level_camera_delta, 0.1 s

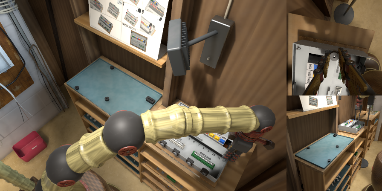R 347 814 325, 0 100 1, -42 0 -91, 23. Base. Camera 919, -1 79 61, 100 1 0

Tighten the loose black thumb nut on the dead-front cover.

R500500499500552500495 B500500500
